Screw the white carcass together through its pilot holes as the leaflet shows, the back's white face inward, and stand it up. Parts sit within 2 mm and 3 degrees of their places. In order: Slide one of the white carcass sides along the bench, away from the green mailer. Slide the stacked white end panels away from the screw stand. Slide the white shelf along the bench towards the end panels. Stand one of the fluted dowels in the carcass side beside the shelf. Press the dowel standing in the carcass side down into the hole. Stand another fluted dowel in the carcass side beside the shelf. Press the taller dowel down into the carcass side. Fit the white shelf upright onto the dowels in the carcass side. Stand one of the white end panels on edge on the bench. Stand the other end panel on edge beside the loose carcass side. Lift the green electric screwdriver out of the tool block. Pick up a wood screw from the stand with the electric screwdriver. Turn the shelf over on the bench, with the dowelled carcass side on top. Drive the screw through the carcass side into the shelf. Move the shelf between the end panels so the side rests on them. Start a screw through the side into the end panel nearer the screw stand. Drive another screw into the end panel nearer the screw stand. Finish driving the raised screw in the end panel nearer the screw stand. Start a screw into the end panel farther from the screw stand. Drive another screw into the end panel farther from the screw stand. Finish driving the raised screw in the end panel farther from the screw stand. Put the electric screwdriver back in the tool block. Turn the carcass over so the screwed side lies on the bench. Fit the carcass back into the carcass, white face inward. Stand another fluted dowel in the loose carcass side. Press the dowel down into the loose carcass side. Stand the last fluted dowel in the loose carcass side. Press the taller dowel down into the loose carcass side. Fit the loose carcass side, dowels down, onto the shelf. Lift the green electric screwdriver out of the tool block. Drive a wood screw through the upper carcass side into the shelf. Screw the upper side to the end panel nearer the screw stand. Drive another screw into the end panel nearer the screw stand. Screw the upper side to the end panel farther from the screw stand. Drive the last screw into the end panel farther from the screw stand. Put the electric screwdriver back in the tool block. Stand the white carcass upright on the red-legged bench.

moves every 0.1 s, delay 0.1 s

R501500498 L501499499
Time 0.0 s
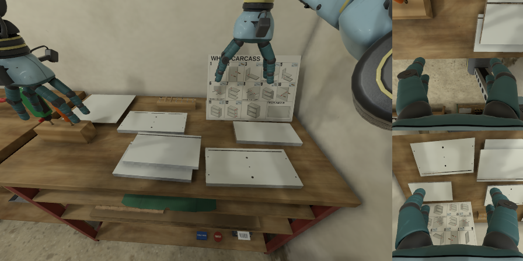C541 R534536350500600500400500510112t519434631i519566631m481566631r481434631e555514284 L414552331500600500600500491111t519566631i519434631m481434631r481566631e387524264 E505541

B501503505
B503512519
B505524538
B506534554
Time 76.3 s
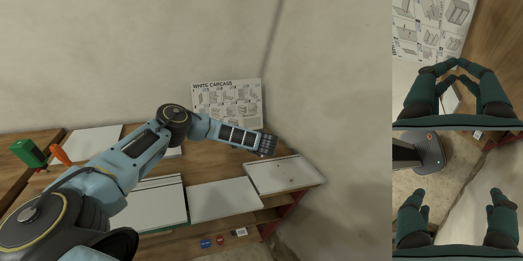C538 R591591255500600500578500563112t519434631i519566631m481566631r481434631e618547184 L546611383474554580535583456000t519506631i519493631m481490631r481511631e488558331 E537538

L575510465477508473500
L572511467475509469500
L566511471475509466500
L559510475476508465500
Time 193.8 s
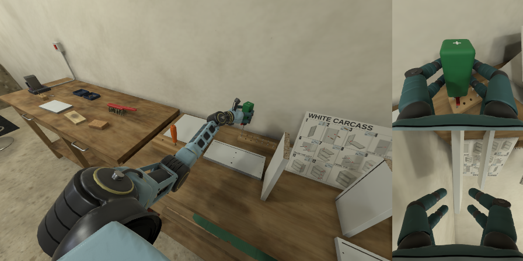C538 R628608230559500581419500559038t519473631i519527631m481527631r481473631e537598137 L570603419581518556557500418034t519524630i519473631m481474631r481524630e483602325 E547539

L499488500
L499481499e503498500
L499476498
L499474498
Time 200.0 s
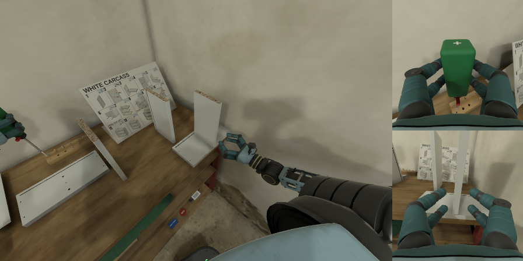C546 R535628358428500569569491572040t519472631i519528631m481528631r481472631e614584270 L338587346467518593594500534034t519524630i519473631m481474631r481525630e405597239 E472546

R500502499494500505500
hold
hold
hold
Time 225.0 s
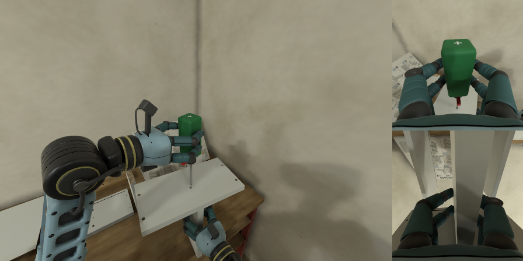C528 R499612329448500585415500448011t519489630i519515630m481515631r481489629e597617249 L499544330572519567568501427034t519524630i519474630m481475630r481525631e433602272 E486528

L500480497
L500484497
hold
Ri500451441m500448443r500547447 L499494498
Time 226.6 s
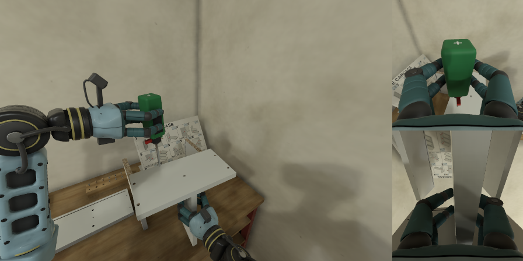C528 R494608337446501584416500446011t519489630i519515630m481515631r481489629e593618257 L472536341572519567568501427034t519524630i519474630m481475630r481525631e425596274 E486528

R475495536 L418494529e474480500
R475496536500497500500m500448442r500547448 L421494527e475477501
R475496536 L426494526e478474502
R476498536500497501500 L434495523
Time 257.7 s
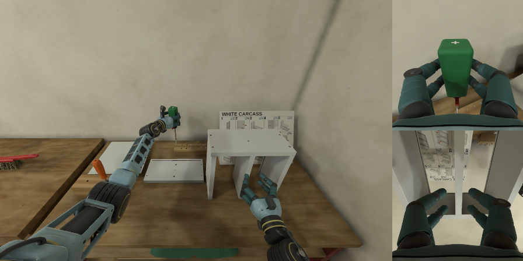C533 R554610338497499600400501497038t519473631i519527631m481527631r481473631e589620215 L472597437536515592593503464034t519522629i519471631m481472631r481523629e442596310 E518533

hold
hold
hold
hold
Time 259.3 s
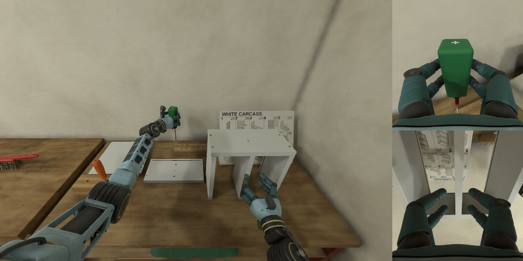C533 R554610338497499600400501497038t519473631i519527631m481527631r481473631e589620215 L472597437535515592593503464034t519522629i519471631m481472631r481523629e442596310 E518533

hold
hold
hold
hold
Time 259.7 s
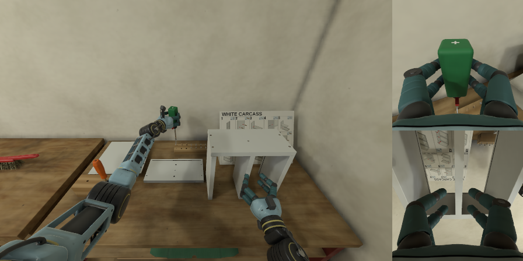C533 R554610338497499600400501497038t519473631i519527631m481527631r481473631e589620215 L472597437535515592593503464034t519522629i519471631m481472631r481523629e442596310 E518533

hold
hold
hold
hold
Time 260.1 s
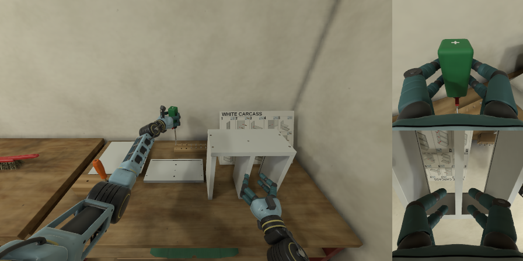C533 R554610338497499600400501497038t519473631i519527631m481527631r481473631e589620215 L472597437535515592593503464034t519522629i519471631m481472631r481523629e442596310 E518533

hold
hold
hold
L500500498500500499500
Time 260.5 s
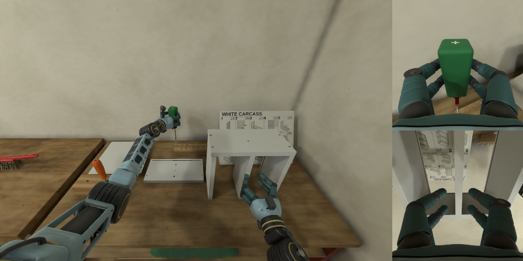C533 R554610338497499600400501497038t519473631i519527631m481527631r481473631e589620215 L472597437535515592593503464034t519522629i519471631m481472631r481523629e442596310 E518533

L499500497499500499500
L499499496
L499499496498500499500
L499499496
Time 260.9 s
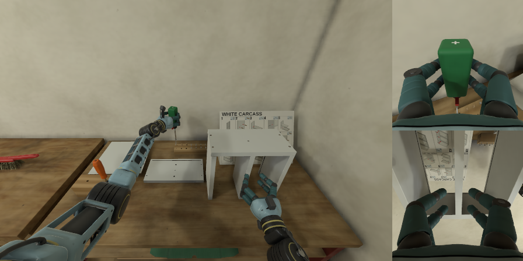C533 R554610338497499600400501497038t519473631i519527631m481527631r481473631e589620215 L472597436536515592593502464034t519522629i519471631m481472631r481523629e442596310 E518533

L498499496498500499500
hold
hold
hold
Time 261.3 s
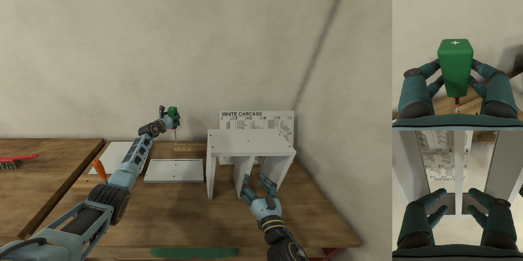C533 R554610338497498600400501497038t519473631i519527631m481527631r481473631e589620215 L472597435536516592593500464034t519522629i519471631m481472631r481523629e442597309 E518533

hold
hold
hold
L500497498
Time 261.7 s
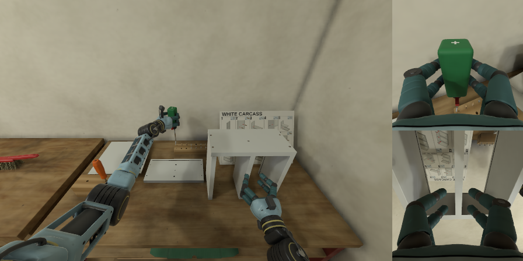C533 R554610338497499600400501497038t519473631i519527631m481527631r481473631e589620214 L471598435536517592593500464034t519522629i519471631m481472631r481523629e442597309 E518533

L500496498
L501495498
L501494498
L501492498
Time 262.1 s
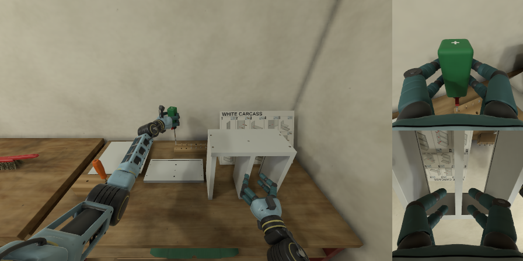C533 R554610338497499600400501497038t519473631i519527631m481527631r481473631e589620214 L471597435536517592593500464034t519522629i519471631m481472631r481523629e442597309 E518533

L501491498
L500490498
L500491498
L500492498t500462477m500558452r499448456
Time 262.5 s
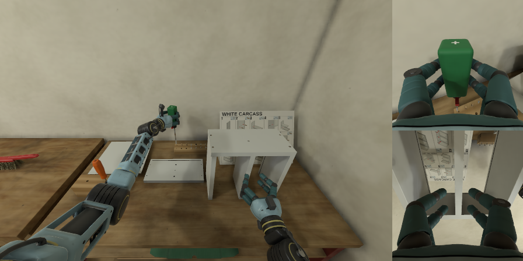C533 R554610338497499600400501497038t519473631i519527631m481527631r481473631e589620214 L472596435536517592593500464034t519522629i519471631m481472631r481523629e442597309 E518533

hold
hold
hold
hold
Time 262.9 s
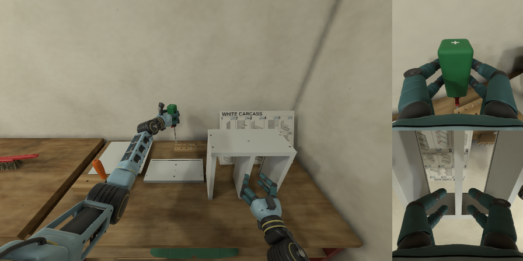C533 R554610338497499600400501497038t519473631i519527631m481527631r481473631e589620214 L471594435536517592593500464034t519522629i519471631m481472631r481523629e442596309 E518533

L504492493500501500500
L508484488500502500500
L513473481500505500500
L518462476500507501500e501505496
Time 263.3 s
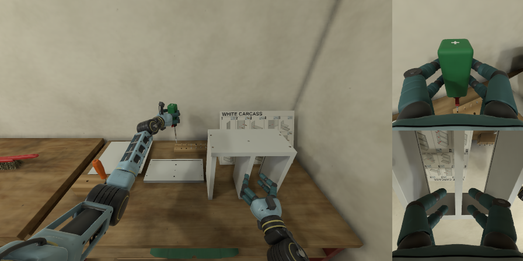C533 R554610338497499600400501497038t519473631i519527631m481527631r481473631e589620214 L473592434537517591593500463034t519522629i519471631m481472631r481523629e442597308 E518533

L524453469500509501500
L528446464500510501500
L532441460501512500500
L534439457500512500500
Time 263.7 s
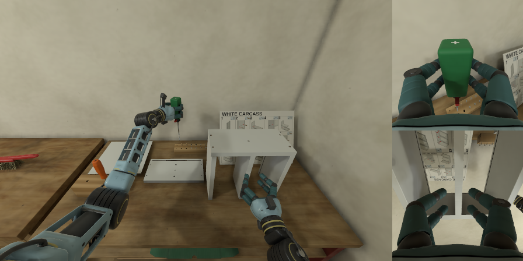C533 R554610338497499600400501497038t519473631i519527631m481527631r481473631e589620214 L480578425545518588589501455034t519522629i519471631m481472631r481523629e441599307 E518533

L536439455500513500500e504492506
L536440453500512501500
L538442452500512501500
L539444451500511501500
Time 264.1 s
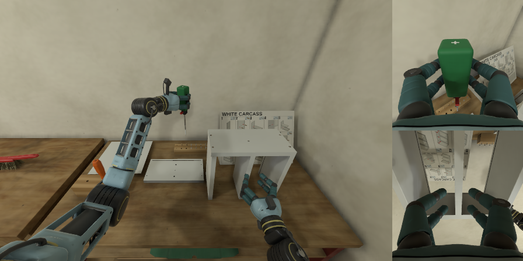C533 R554610338497499600400501497038t519473631i519527631m481527631r481473631e589620214 L491560411555518581583501444034t519522629i519471631m481472631r481523629e442598308 E518533

L539445450501510500500
L539446448500509500500e517484511
L539448447500508500500e520483511
L539449447500507500500e523481511
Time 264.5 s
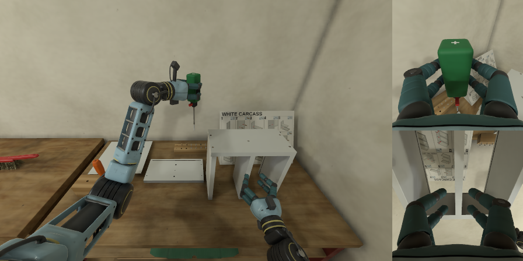C533 R554610338497499600400501497038t519473631i519527631m481527631r481473631e589620214 L503544396563518576577501436034t519522629i519471631m481472631r481523629e444593311 E518533

L538454449
L534459453501504500500
L528470461
L520482469
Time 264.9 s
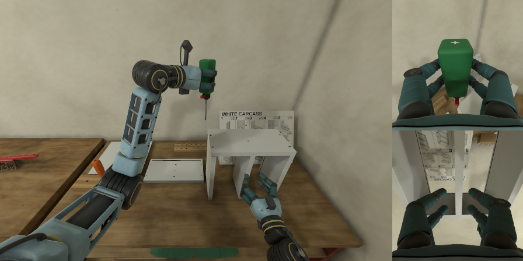C533 R554610338497498600400501497038t519473631i519527631m481527631r481473631e589620214 L514530381567518572573502432034t519522629i519471631m481472631r481523629e451588315 E518533

L513494480
L507502488500501500500
L503506494
L501506496
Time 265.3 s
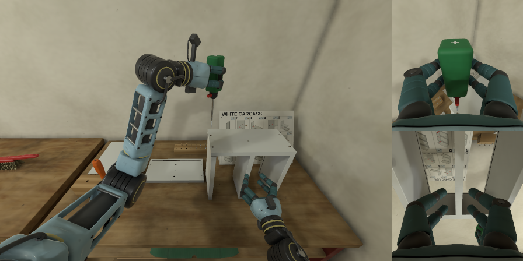C533 R554610338497499600400501497038t519473631i519527631m481527631r481473631e589620214 L518528375567518572573502431034t519522629i519471631m481472631r481523629e453586315 E518533

L500504498
hold
hold
hold
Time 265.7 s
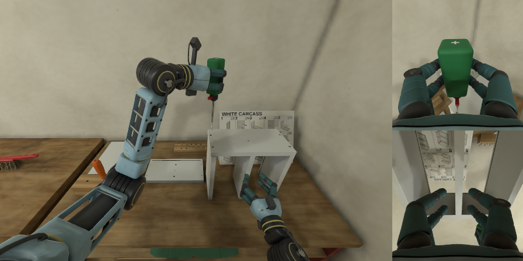C533 R554610338497499600400501497038t519473631i519527631m481527631r481473631e589620214 L519530375568518571572502431034t519522629i519471631m481472631r481523629e453587315 E518533

hold
L499499498
L499500498
L499503498
L498508498e501507496
L498512499
L498515499
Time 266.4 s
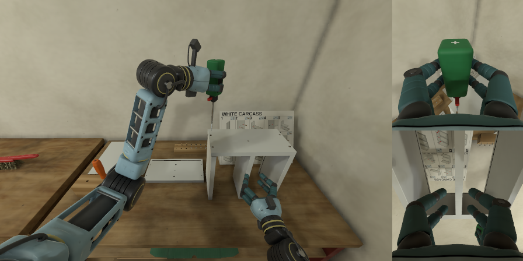C533 R554610338497499600400501497038t519473631i519527631m481527631r481473631e589620214 L518531375568518571572502431034t519522629i519471631m481472631r481523629e453588314 E518533

L499516499
L499515499
L499513498
L500511498
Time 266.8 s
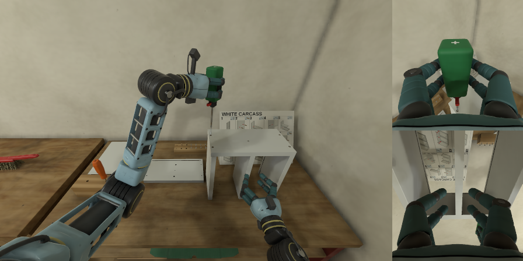C533 R554610338497499600400501497038t519473631i519527631m481527631r481473631e589620214 L518536375568518571572502431034t519522629i519471631m481472631r481523629e452593312 E518533

L500507498
hold
hold
hold
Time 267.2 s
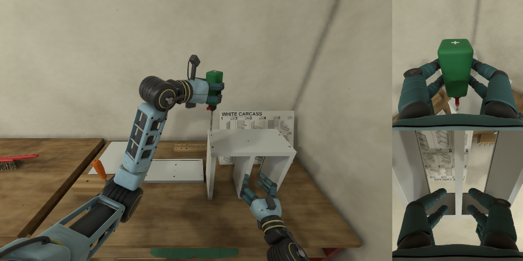C533 R554610338497499600400501497038t519473631i519527631m481527631r481473631e589620214 L518539375568518571572502431034t519522629i519471631m481472631r481523629e451595311 E518533

hold
hold
hold
L499499499
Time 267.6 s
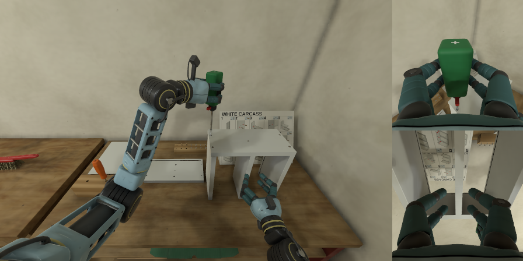C533 R554610338497499600400501497038t519473631i519527631m481527631r481473631e589620214 L518539375568518571572502431034t519522629i519471631m481472631r481523629e451595311 E518533

hold
hold
L499503498
L499507498
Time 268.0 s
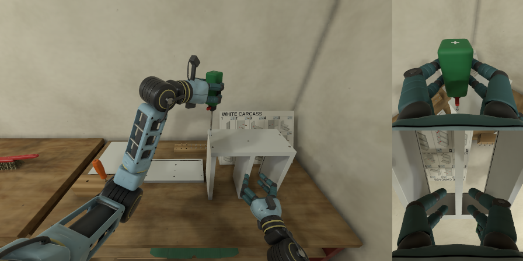C533 R554610338497499600400501497038t519473631i519527631m481527631r481473631e589620214 L518539375568518571572502431034t519522629i519471631m481472631r481523629e451595311 E518533

L499510499
L499509500
L500510501
L500512503e501508495
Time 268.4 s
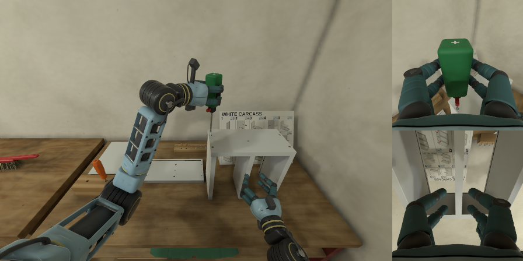C533 R554610338497498600400501497038t519473631i519527631m481527631r481473631e589620215 L518541375568517571572502431034t520522629i519471631m481472631r481523629e450596310 E518533

L501513504
L501513505
L501514505
hold
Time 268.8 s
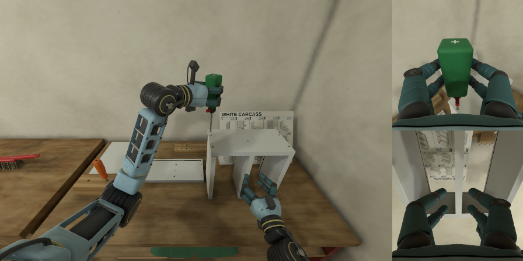C533 R554610339497498600400501497038t519473631i519527631m481527631r481473631e589620216 L518541376568516572572502431034t520522629i519471631m481473631r481523629e450597311 E518533

hold
hold
L501513505
L501511504
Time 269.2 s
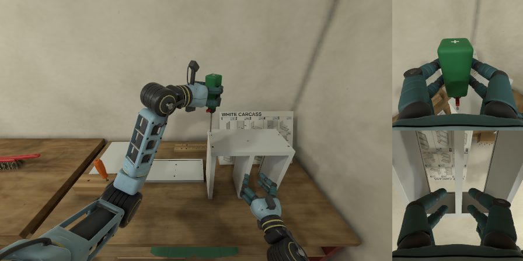C533 R554610339497498600400501497038t519473631i519527631m481527631r481473631e589620217 L518541376568516572573502431034t520522629i519471631m481473631r481523629e450598311 E518533

L501508503
L501505502
hold
hold
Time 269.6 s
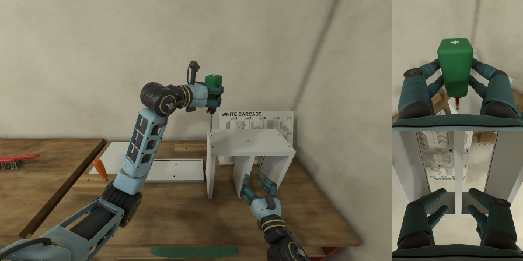C533 R554610339497498600400501497038t519473631i519527631m481527631r481473631e589620216 L518542376568517572573502431034t520522629i519471631m481473631r481523629e450597310 E518533

hold
hold
L499506501
L500509503
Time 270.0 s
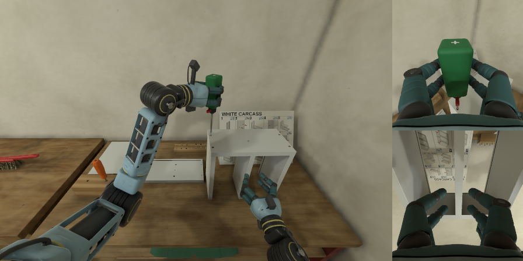C533 R554610339497498600400501497038t519473631i519527631m481527631r481473631e589620215 L518542375568517572572502431034t520522629i519471631m481472631r481523629e450597310 E518533

L500510503
hold
L500510504
L500510504
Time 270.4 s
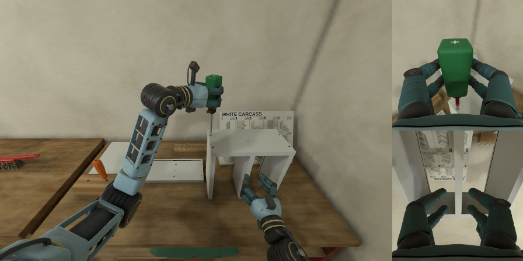C533 R554610339497498600400501497038t519473631i519527631m481527631r481473631e589620216 L518542376568517572572502431034t520522629i519471631m481473631r481523629e450598310 E518533

hold
L500510503
L500508502
L500506501
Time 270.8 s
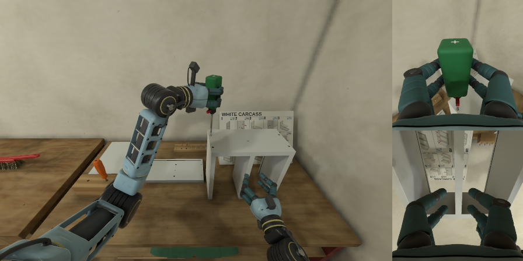C533 R554610339497498600400501497038t519473631i519527631m481527631r481473631e589620216 L518542376568517572573502431034t520522629i519471631m481473631r481523629e450598310 E518533

L499503500
L499500500
L499499499
hold
